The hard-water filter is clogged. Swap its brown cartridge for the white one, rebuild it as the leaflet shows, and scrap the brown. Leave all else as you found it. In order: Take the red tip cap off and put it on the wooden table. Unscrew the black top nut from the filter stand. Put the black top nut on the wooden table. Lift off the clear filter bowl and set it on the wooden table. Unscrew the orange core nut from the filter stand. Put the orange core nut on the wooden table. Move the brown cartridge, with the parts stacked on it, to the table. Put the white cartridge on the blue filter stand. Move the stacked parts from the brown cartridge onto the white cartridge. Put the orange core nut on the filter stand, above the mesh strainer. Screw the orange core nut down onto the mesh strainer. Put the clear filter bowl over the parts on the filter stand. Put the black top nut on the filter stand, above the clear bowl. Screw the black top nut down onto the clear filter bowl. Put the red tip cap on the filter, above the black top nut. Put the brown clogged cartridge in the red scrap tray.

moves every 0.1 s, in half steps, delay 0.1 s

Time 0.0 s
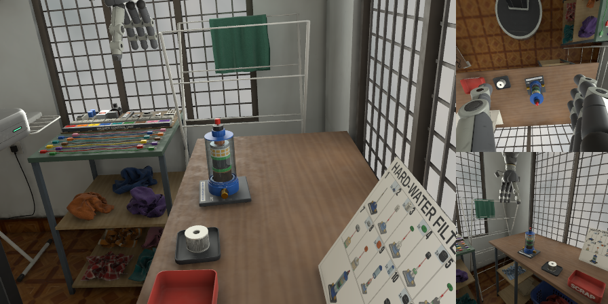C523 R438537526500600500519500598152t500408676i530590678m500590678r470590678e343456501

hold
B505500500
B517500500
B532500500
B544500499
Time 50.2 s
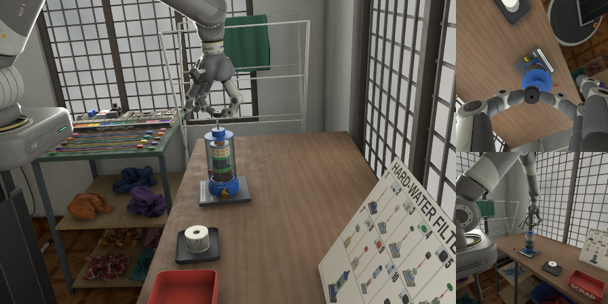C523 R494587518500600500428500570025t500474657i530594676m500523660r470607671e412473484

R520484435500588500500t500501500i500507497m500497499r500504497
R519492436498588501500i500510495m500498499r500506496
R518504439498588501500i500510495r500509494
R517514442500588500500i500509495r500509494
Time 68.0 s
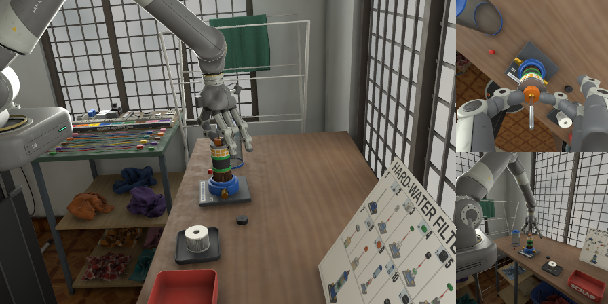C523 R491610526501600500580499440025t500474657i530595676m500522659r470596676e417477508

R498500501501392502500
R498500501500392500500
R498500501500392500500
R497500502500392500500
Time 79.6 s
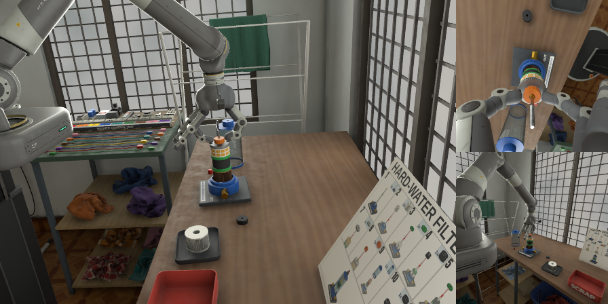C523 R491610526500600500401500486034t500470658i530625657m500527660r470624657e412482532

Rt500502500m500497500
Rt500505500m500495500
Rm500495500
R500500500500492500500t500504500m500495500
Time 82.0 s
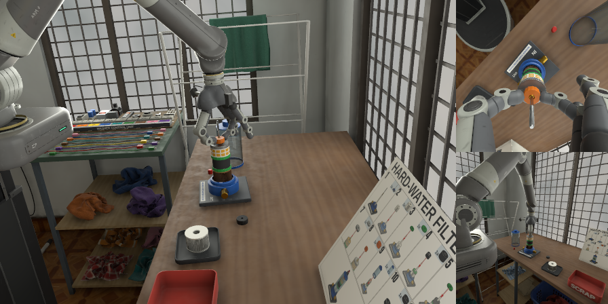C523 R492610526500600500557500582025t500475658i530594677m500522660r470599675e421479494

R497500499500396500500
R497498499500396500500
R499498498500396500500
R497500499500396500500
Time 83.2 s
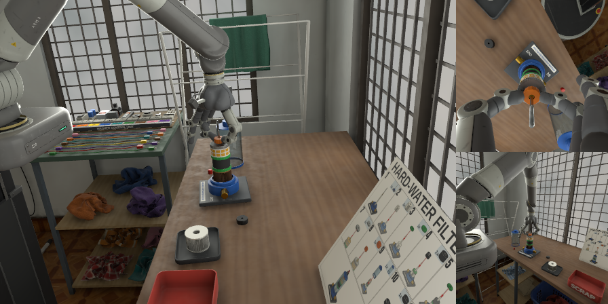C523 R491610526499600500427500568025t500474658i530594677m500522660r470599675e424483483

Rt500503499m500495498
Rt500499500m500501500
R499498498502508499500t500498500m500502500
R499500498500546500500t500497500m500503500
R500500500500586500500t500497500
R501498502499602498500t500498500e492490524
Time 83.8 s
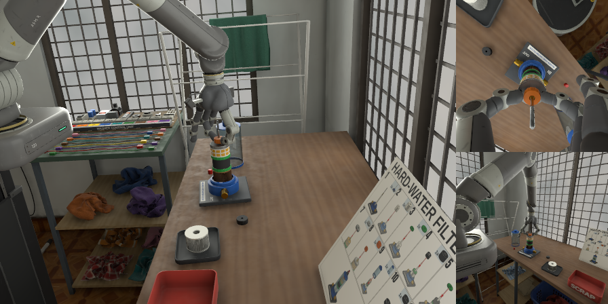C523 R491609526499600500455500589031t500471658i530594677m500526660r470599675e423482485

R500500500500604500500
R500500500500604500500
R500498500500602500500i500514493m500501500r500511493
R498498501500604500500i500517491r500514491
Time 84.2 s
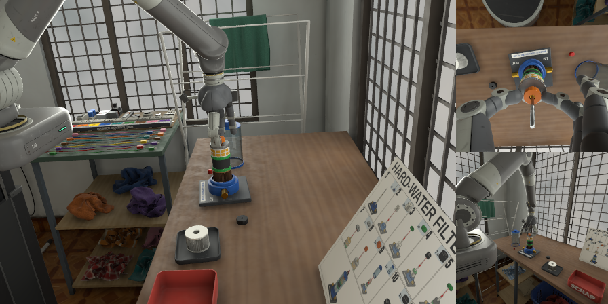C523 R491609526500600500533500594033t500471658i530598675m500526660r470602674e421480491

R499500498500606500500i500521487r500515490
R500500500500608500500i500514490r500514489
R500500500500608500500i500512491r500511491
R500500500500608500500i500508494r500508494
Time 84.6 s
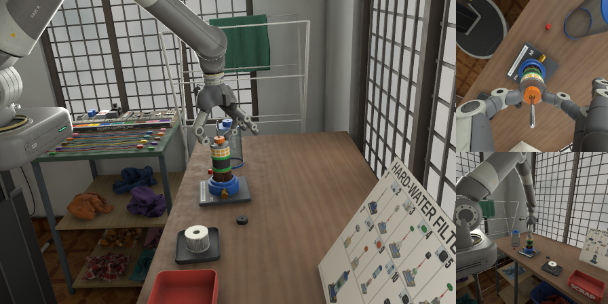C523 R491609526500600500592500538034t500470658i530619662m500527660r470620661e419478499

R500500500500608500500
R500500500500608500500i500502498r500502499
R498500501500608500500
R498500501500608500500i500502498
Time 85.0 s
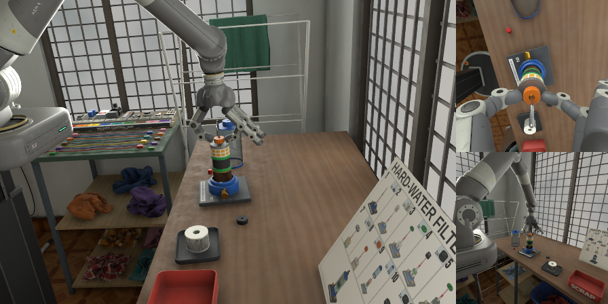C523 R491610526500600500590500456034t500470658i530622659m500527660r470624657e418477507

R500498500500608500500i500503497
R500498500500608500500
R500500500500608500500
R499502498500608500500i500504496
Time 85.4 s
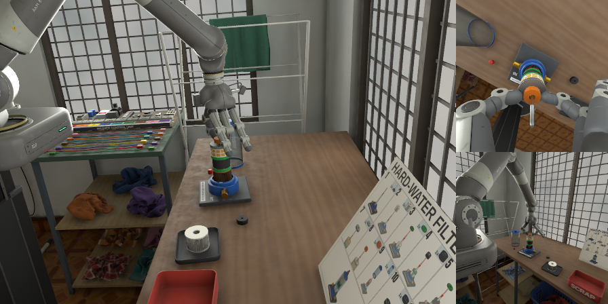C523 R491609526500600500526500403034t500470658i530622660m500527660r470624657e416478515

R500500500500610500500
R500500500498612501500
R500500500498612501500
R500500500499610498500i500503497
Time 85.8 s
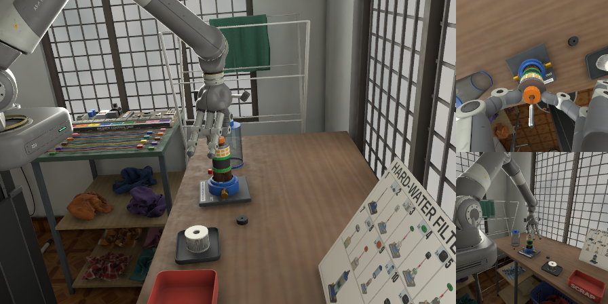C523 R491609526499600500442500418034t500470658i530622659m500527660r470625657e414479524

R500500500499574498500
R500500500500526500500i500504496
hold
Ri500503497
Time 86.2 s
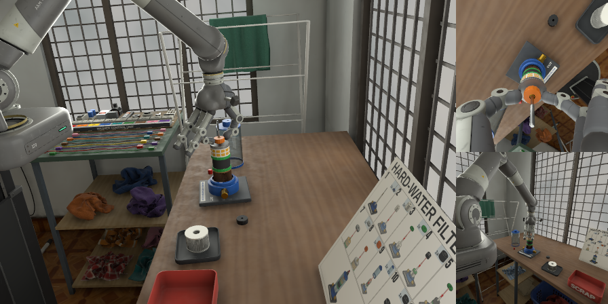C523 R492609526500600500419500442034t500470658i530621660m500527660r470625657e413480527

Rt500503500m500497500
Rt500505500m500495500
Rt500505500m500495500
Rt500504500m500499499
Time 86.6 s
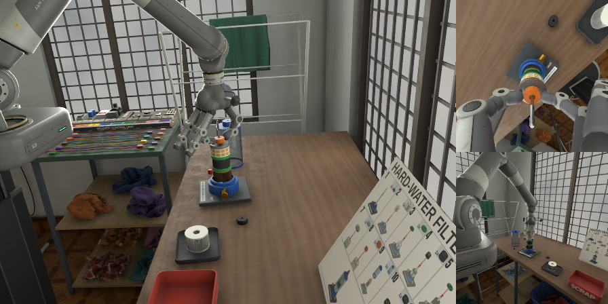C523 R491609526500600500419500441027t500474658i530620661m500524661r470625657e413480527

R500500500500498500500t500499500m500498499
R500500500500460500500t500501499i500502498m500493497r500497502
R499500498500414500500t500504497i500498502m500488495r500493506
R499500498500390500500t500506497i500494504m500488495r500493506
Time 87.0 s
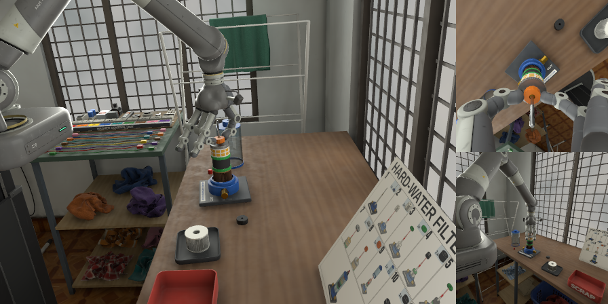C523 R491609526500600500442500418025t500474658i530619662m500523660r470621660e413479524

R500498500500386500500t500507497i500493505m500488495r500492506
R501498502500388500500i500492506r500492506
R501498502500390500500i500492505r500492506
R500498500500392500500i500492505r500492505
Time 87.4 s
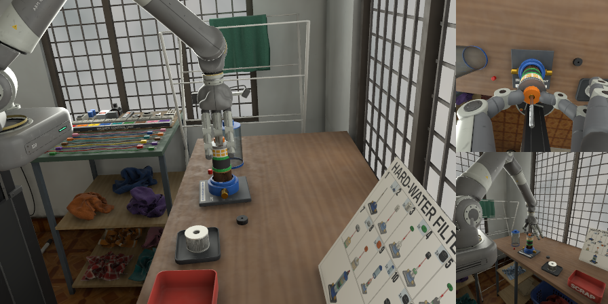C523 R491609526500600500526499403024t500475657i530610669m500522660r470612667e415478515

R500498500500392500500r500492505
R500498500501392502500i500494503r500493504
R498498501501392502500r500493504
R498498501500392500500i500495503r500494503
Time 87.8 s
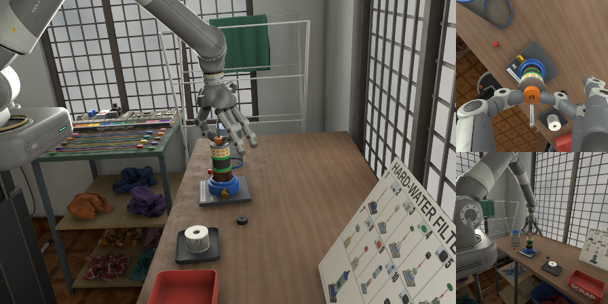C523 R491609526500600500590500456024t500475657i530602673m500522660r470603673e417477507

R498498501500392500500i500495502r500495502e511502458
R498498501500392500500
R498500501501392502500i500497501r500496502
R498500501500392500500i500498501
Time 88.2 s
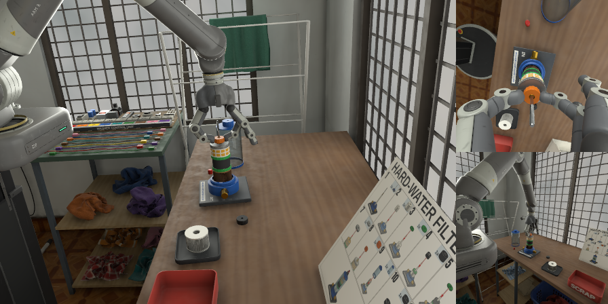C523 R491609526500600500596500528024t500475657i530597675m500522660r470597675e419478500

R498498501500390500500
R498498501500392500500
R498500501500394500500
R497500499498396501500
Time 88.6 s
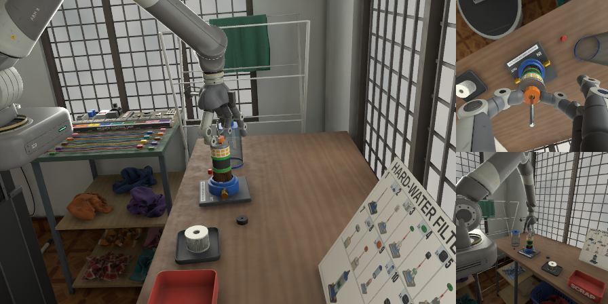C523 R491609526500600500533500594024t500475657i530595676m500522660r470595677e421479491

R497500499498398501500
R500502500500396500500
R499500498500396500500
R499500498500398500500
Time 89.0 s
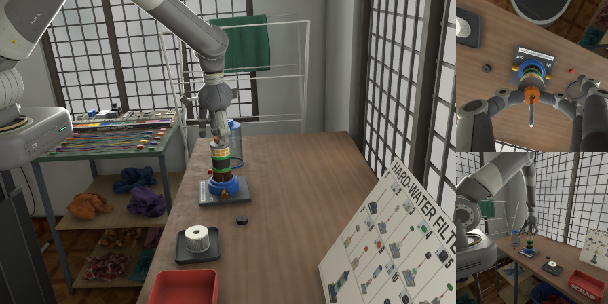C523 R491609526500600500454500589024t500475657i530595676m500522660r470595677e423482485

R500494500500426500500
R500484500500468500500
R500468500
R500454500
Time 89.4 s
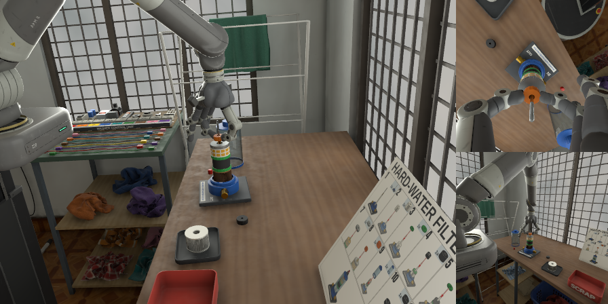C523 R491605526500600500426500568024t500475657i530595676m500522660r470595677e422481482

R499448498
R499446498
R500450500
R501458502
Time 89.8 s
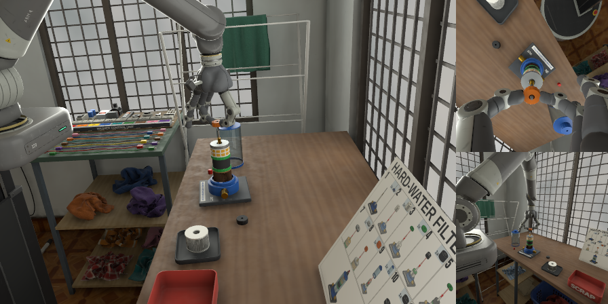C523 R491594526500600500427500568024t500475657i530595676m500522660r470595677e417476482

R500472500
hold
hold
hold
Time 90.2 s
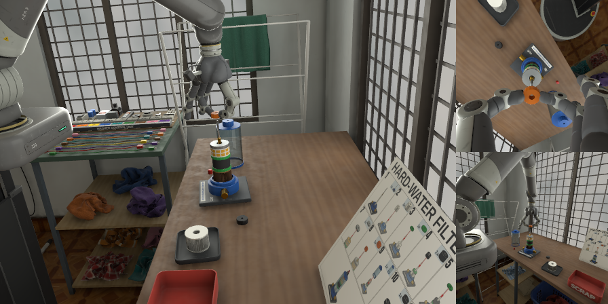C523 R491590526500600500427500568024t500475657i530595676m500522660r470595677e415475482

R502498499500502500500
R509492492500510500500t500504498i500499500m500491496
R520488480500524500500t500503498m500493497
R542498462500542500500t500502499m500494498
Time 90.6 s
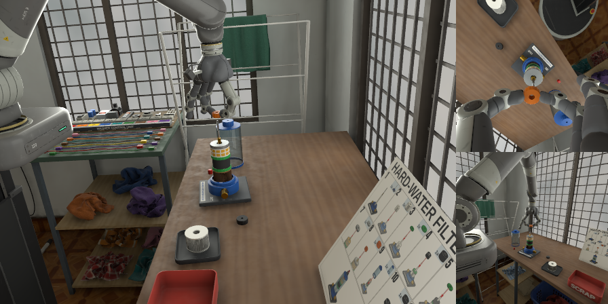C523 R494589524500600500434500575025t500474657i530594676m500522660r470595677e416475482

R558514446500556500500t500502499i500504499m500496498r500503498
R569532437500566500500i500507497m500497499r500506497
R572544435500572500500t500502500i500509495r500509495
R569556437500574500500t500501500i500510495m500497499r500510495
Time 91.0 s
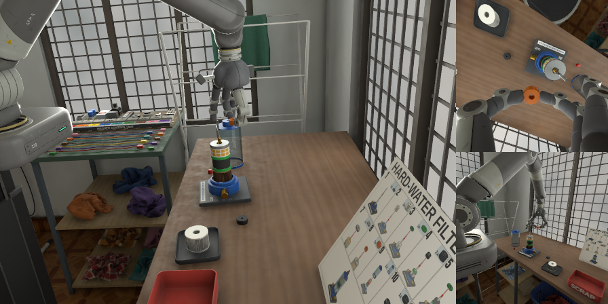C523 R508595510499600500477500597026t500474657i530600674m500523661r470600674e424484481

R564568440501574497500i500509495r500510494
R558580446501570497500i500508495m500498499r500508495
R551586453499564498500i500506496r500507496
R540596465499558498500i500505496r500505497
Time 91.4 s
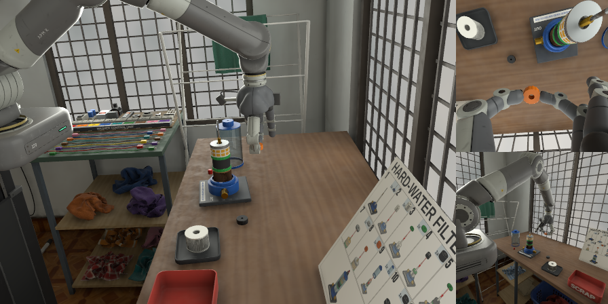C523 R521612498499600500531500595026t500473658i530611667m500523661r470612667e435498481

R529604475499550498500i500504497r500503497
R520608483501540497500i500503498r500503497
R514608489501532497500i500503498r500503498
R506600494499526498500
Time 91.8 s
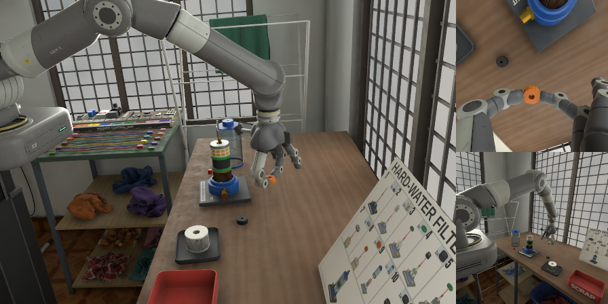C523 R526635494499600501561500579027t500473658i530616664m500523661r470616664e444514482

R502586499498518497500r500501500
R500564500500510496500i500501499
R498546501r500502498
R500530500r500503497
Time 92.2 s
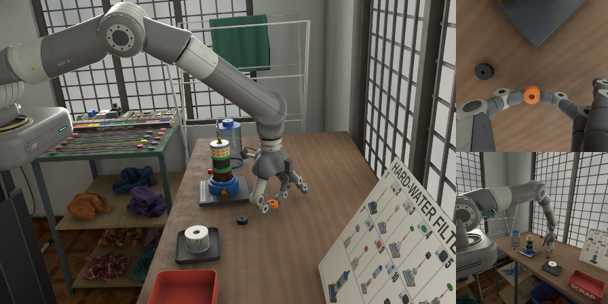C523 R526651493500600500568500573027t500473658i530617663m500523661r470618663e447524483

R501518502
hold
hold
hold
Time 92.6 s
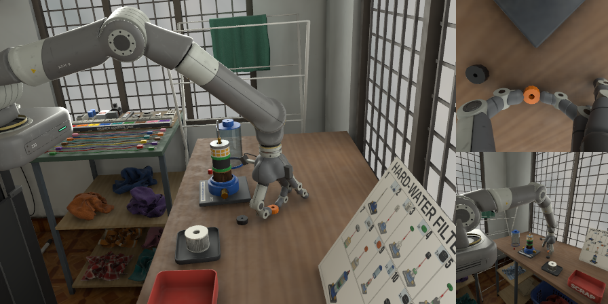C523 R527653493501600500568499573027t500473658i530617663m500523661r470617664e447525482

R498502501t500501500m500499500r500501500
Rt500499500m500499500
Rt500498500m500502500
R500498500t500497500m500503500
R500476500t500496500m500505500r500505496
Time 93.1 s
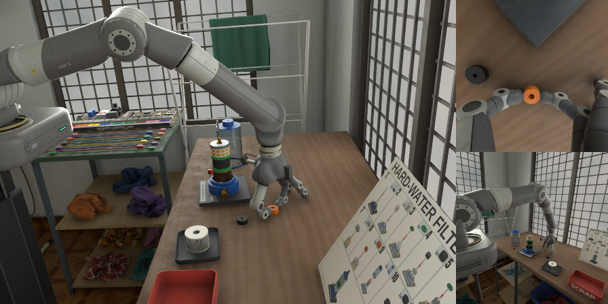C523 R526653493501600500568499573029t500472658i530618663m500524661r470618663e447525482

R500452500t500494500i500502499m500507500r500503498
R500448500i500504497m500506499r500503498
R499460498t500497500i500505496r500502498
R500478500i500504496r500502498
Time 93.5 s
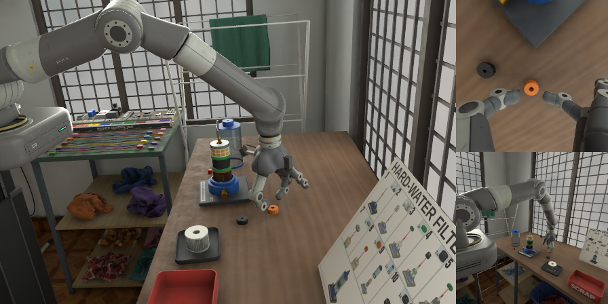C523 R526644493501600500568499573041t500467658i530620661m500531660r470621660e445518482

Ri500503497r500504497
Rr500505496
Rr500503497
hold
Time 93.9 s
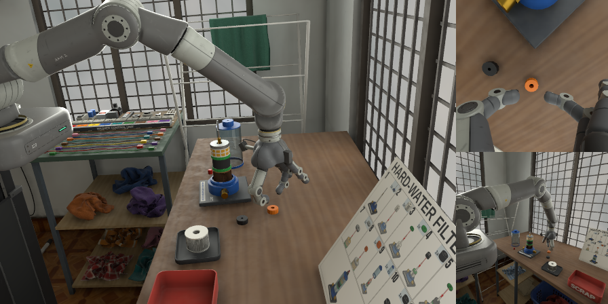C523 R526642494500600500568500573043t500466658i530624657m500532660r470624657e445517482

Rt500494508m500507507r500501499
Rt500478517m500525517r500504497
Rt500458519m500544518
Rt500452510m500547509r500502498
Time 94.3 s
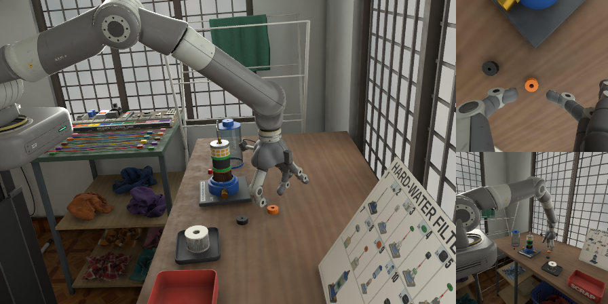C523 R526642493500600500568500573074t500452671i530624657m500550674r470624658e445518482

Rt500467503
Rt500482498m500514498
Rt500492498
hold
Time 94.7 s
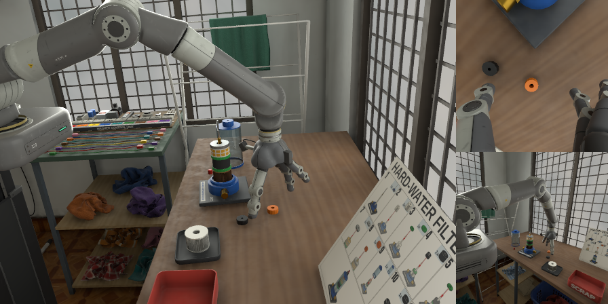C523 R526642493500600500568500573152t500411677i530624657m500590678r470625656e445518482

R497496499t500502499m500496500
R487474494499496498500t500511499m500488500e488470489
R471452488495490496500m500488500e473440484
R447440477493482493500t500510499m500489499e454410484
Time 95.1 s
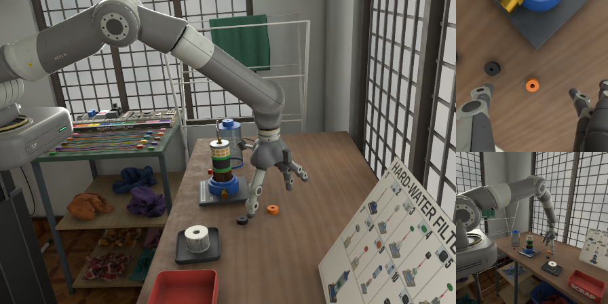C523 R525638493501600499566500575142t500416676i530624657m500581679r470625657e442510480

R425438472494476490500t500508500m500489500
R411440464492474488500t500507500m500488500
R404444461491472489500t500507500m500488500
R400448466491470486500t500507500m500488500
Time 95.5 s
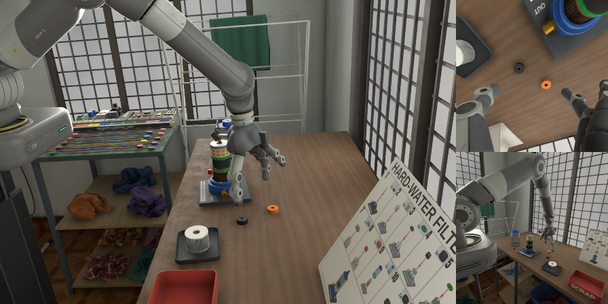C523 R507625486511599494551499586118t500426676i530624657m500567678r470625657e426486477

R397452475493468485500t500507500m500488500
R392458495492466484500t500508500m500488500
R394464513492466484500t500509500m500495500
R419478525495472489500t500510500m500495500
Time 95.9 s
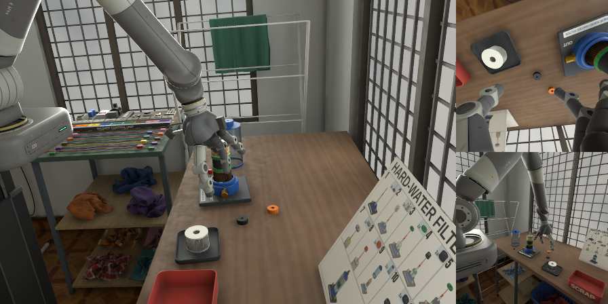C523 R485615483526596493527500596095t500434676i530624657m500552678r470625657e405468481

R450490529497482492500t500510500
R466498529498488494500t500510500m500497500
R467498530498486494500t500509500
R465496531498486494500t500498500i500498502m500497500r500498502
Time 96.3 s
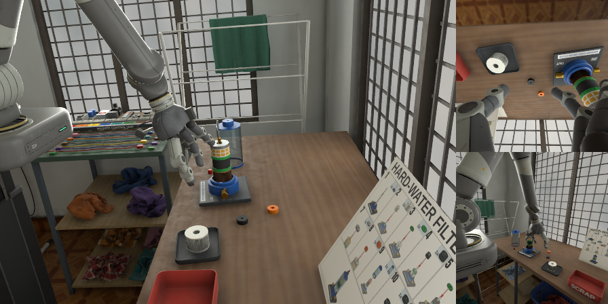C523 R473612489534594496512500599081t500445676i530624657m500549678r470625657e397463489

R473498529500490496500t500503500i500501500m500499500r500499500
R481502526500492496500t500501500i500500501m500498500r500499501
R486504526500492496500t500501500i500501499m500501500r500501499
R485502529500492496500t500500499m500499500
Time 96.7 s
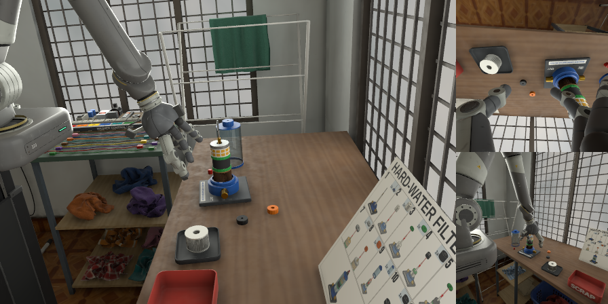C523 R468612496538592498504500600077t500447676i530624658m500547678r470624657e394461499

R484500527500492496500t500501500i500498502m500498500r500497502
R484500524500492496500t500500499i500500499m500499500r500501500
R484502524500492496500t500503500m500501500
R487506532501490494500e494502532
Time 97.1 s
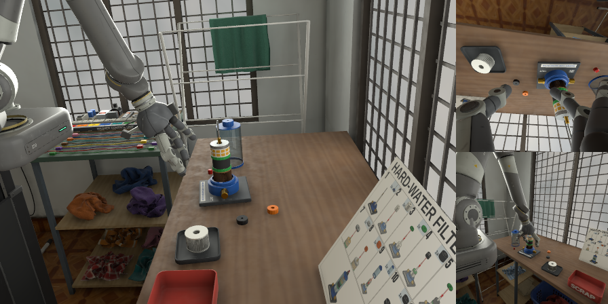C523 R465612502542591501498500600076t500447676i530623659m500546678r470623658e391461509

R489512554502484492500i500505496e501508539
R493520568501480487500i500505496e508516557
R514528567501480487500
R534534554501482490500
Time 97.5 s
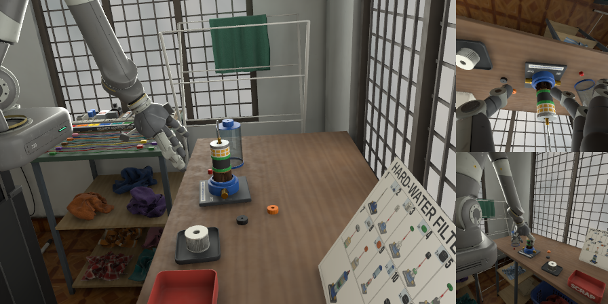C523 R463615514548588507485500599075t500449676i530624658m500548678r470625657e394465520

R541532535501486494500
R536524520502492496500
R524514508
R512508504
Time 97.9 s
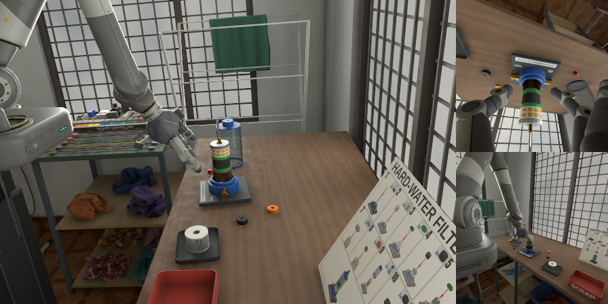C523 R472622521550586512477500597075t500450676i530625657m500548678r470625657e402471525

R506502501
hold
hold
hold
R519510504
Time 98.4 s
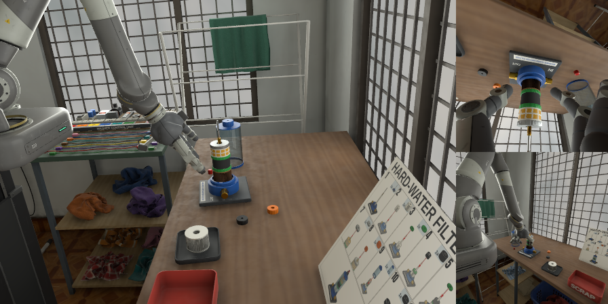C523 R473622522551585512477500597075t500450676i530625657m500548678r470625657e402472525

R539520509
R550528511
R551528513
R547524510
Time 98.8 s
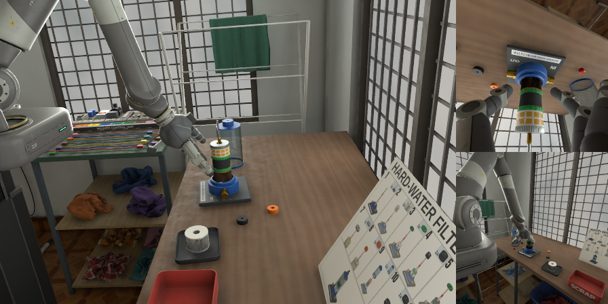C523 R482627524550585512477500597075t500450676i530625657m500548678r470625657e410478527

R539520509
R529516508
R518510505
R510504501
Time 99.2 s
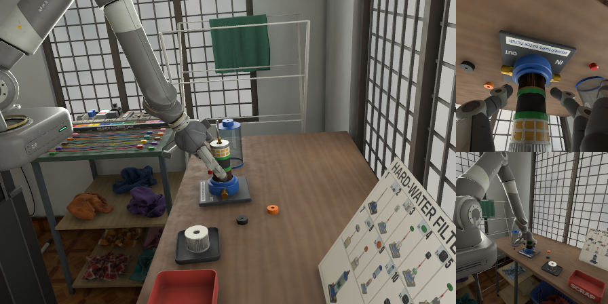C523 R489631526550585512477500597075t500450676i530625657m500548678r470625657e415482527

hold
hold
hold
Rt500505500m500495500
hold
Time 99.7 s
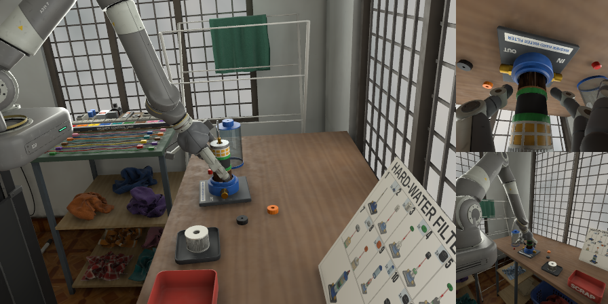C523 R490632526551585512477500597075t500450676i530625657m500547678r470625657e415483527

Rt500505500m500495500
Rt500505500m500495500
Rt500505500m500495500
Rt500505500m500495500
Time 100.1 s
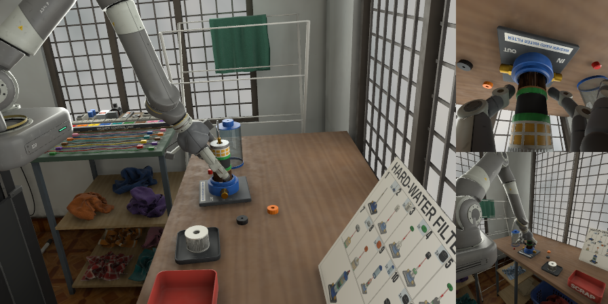C523 R490632526551585512477500597062t500456676i530625657m500541678r470625657e415483527

Rt500505500m500495500
Rt500505500m500495500
Rt500505500m500499500
Rt500503499i500499500m500496499r500500501
